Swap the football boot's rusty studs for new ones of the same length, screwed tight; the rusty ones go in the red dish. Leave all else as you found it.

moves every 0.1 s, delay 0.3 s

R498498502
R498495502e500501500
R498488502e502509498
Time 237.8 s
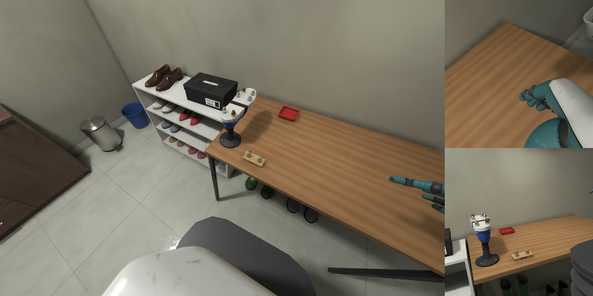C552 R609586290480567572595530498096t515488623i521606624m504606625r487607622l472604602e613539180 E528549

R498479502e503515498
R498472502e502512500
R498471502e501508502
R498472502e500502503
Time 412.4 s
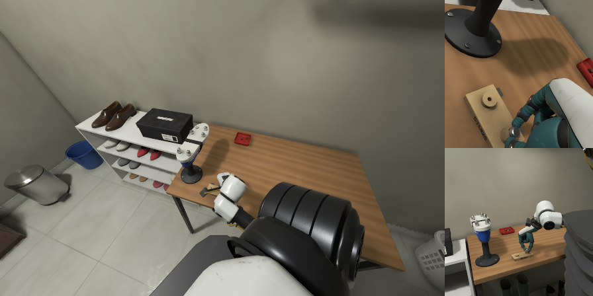C546 R499662340500600500478500598004t515533624i516560625m507544566r490541558l479540553e561628261 E453545

R481456528506484497500
R478456530506482496500
R476457530506481496500
R476458529507481496500
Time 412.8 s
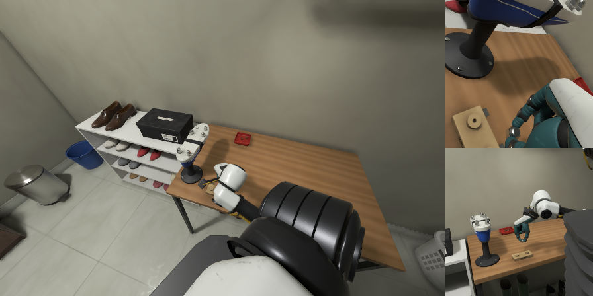C546 R496649346501600504469496595004t515533624i516560625m507544563r490542556l478541551e564627274 E453545

R475460529506482497500
R474461531505482497500
R474462534504481496500
R475465537503480496500
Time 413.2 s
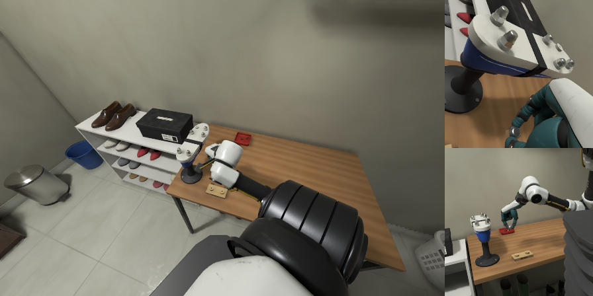C546 R488632358504599514445491583005t515533623i516560625m507545562r490542556l478542551e564620298 E453545

R476470539501480496500
R478477539499481497500
R480483539497481497500
R483489537496481498500
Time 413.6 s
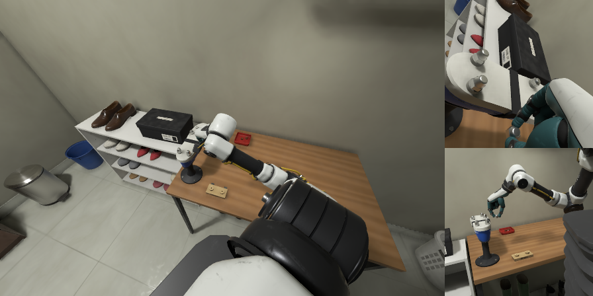C546 R479618372505598520425490565005t515533624i516560625m507545562r490542556l478542551e556613316 E453545

R484493535495481498500
R486495535495481499500
R487495536495480499500
R491496535495481499500
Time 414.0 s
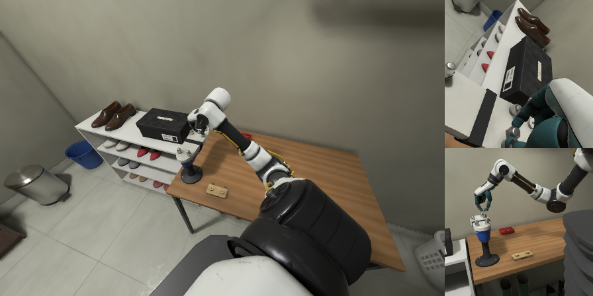C546 R471611388504598518410496544004t515533623i516560625m507545562r490542556l478542551e542608327 E453545

R493497531495481499500t502510497r499501500
R496499526495481500500
R498501519494481500500
R499506510494482500500
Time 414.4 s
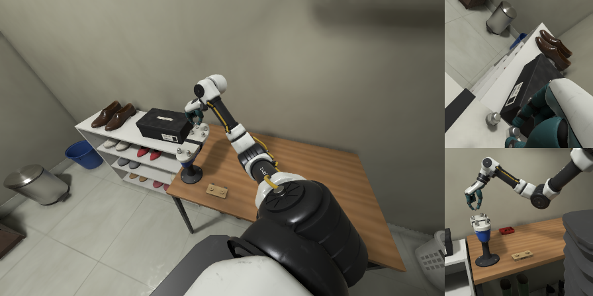C546 R466610402502599510402500518004t515533623i516560625m507545562r490542556l478542551e525600336 E453545

R499510503495486500500
R499514499498493500500
R500512498500498500500
hold
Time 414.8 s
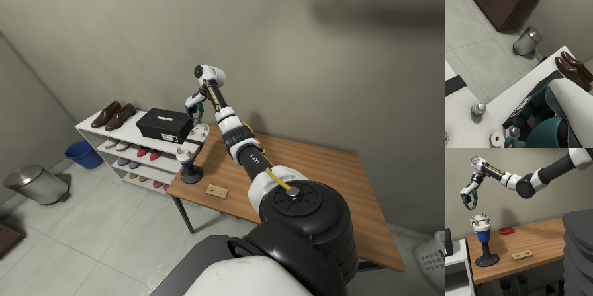C546 R465611410500600502400501492004t516533623i516560625m507545562r490543556l478542551e511585342 E453545

hold
hold
hold
hold
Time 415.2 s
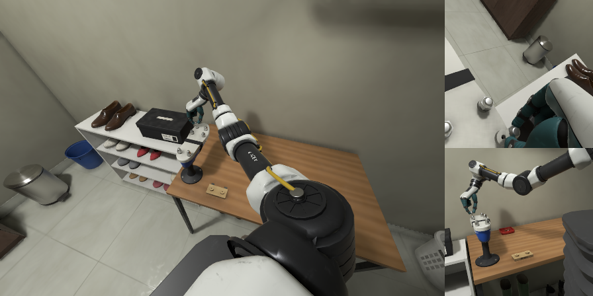C546 R465616410500600500401500485004t516533623i516560625m507545562r490543556l478542551e509583342 E453545

hold
R502498496
R502497496
hold
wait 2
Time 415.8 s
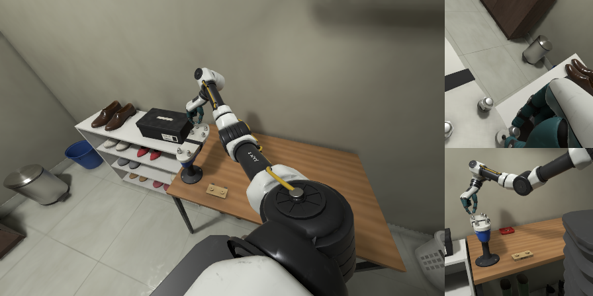C546 R465616410500600500401500486004t516533623i516560625m507545562r490543556l478542551e509584342 E453545

R500502498
R501505498
R501506498
R501504498
R500503498
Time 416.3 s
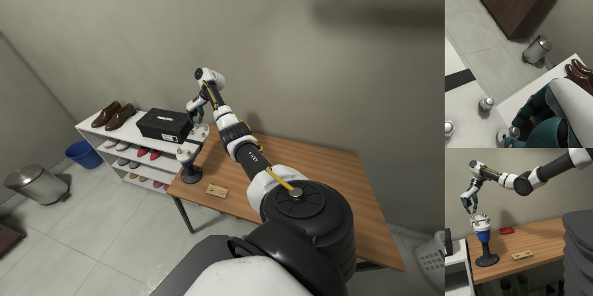C546 R465616410500600500401500486004t516533623i516560625m507545562r490543556l478542551e510584342 E453545

R500502498
R500501498
hold
R500500498500502500500
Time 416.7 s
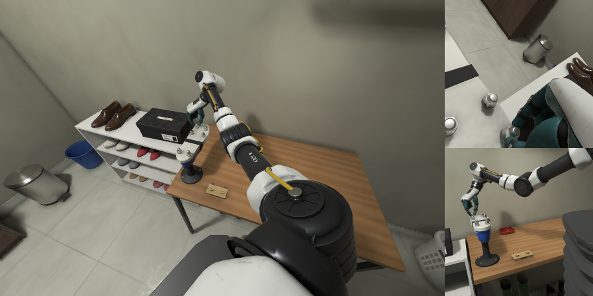C546 R465619410500600500401500486005t516533624i516560625m507545562r490543556l478542551e510585342 E453545

R500500498500506500500
R500500498500519500500
R500500498500531500500
R500500498500540500500
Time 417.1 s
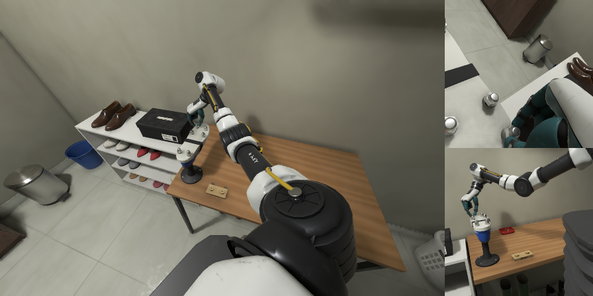C546 R465620410500600500401500487004t516533624i516560625m507545562r490543556l478542551e510585342 E453545

R500500498500546500500
R500500498500552500500
R500500498501557500500
R500500498501559500500
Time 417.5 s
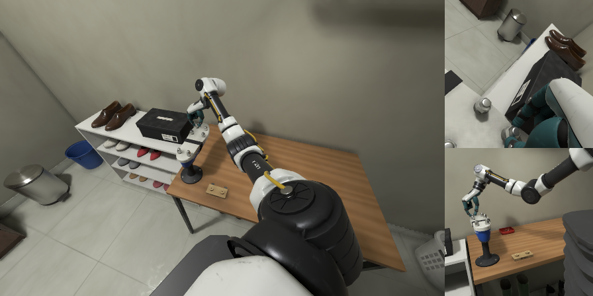C546 R465620410500600500404501530004t516533624i517560625m507545562r490543556l478542551e519599336 E453545

R500500498500561500500
R500499498500562500500
R500499498500563499500
R500500498500561499500
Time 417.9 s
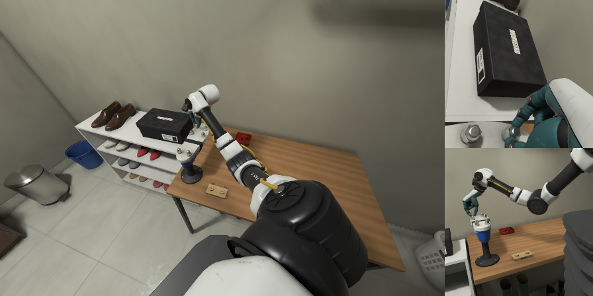C546 R465620410500600500452500588004t515533623i517560625m507545562r490543556l478542551e511609328 E453545

R500499498501559499500
R500499498501558499500
R500498498500546499500
R500496498500529499500
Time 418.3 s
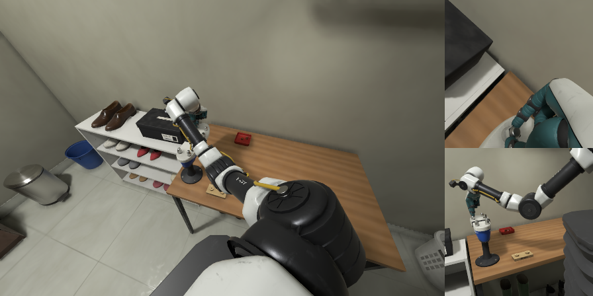C546 R466620410499600499533501594004t515533623i517560625m507545562r490543556l478542551e493604324 E453545

R501495498500514499500t503510498i500491498
hold
hold
hold
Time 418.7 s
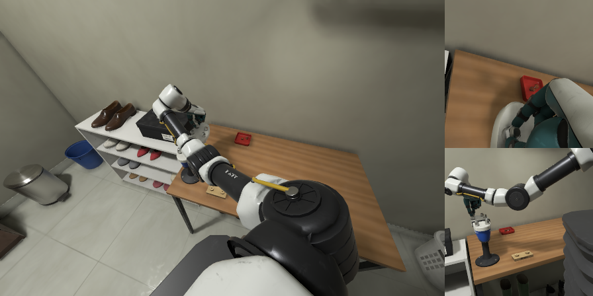C546 R466620410500600500576501565004t515533623i517560625m507545562r490543556l478542551e485595326 E453545

Ri501492497
R500499498t501505499i501496499
R499501498500499500500t500499500i500501500
R499501498500496500500t500497500i500502500
